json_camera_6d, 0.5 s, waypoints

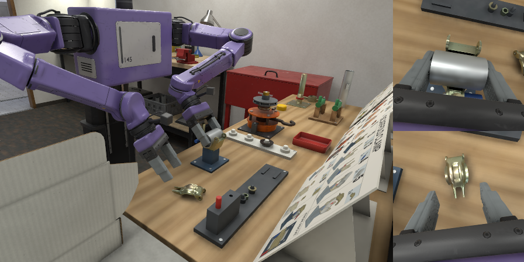R -71 108 731, 53 83 20, -25 37 -89, 66. L 55 23 879, 52 85 -11, -62 29 -73, 74. Base. Camera 460, 4 -92 -39
{"right": {"position": [-0.071, 0.108, 0.731], "rotation": [0.812, -0.424, -0.400, -0.246, 0.372, -0.895], "gripper": 0.066}, "left": {"position": [0.055, 0.023, 0.879], "rotation": [0.589, -0.449, -0.672, -0.618, 0.286, -0.732], "gripper": 0.074}, "base": [0.000, 0.000, 0.000]}

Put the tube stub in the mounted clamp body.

{"right": {"position": [-0.070, 0.108, 0.731], "rotation": [0.812, -0.424, -0.400, -0.246, 0.372, -0.895], "gripper": 0.066}, "left": {"position": [0.055, 0.023, 0.879], "rotation": [0.590, -0.449, -0.672, -0.618, 0.285, -0.733], "gripper": 0.094}, "base": [0.000, 0.000, 0.000]}
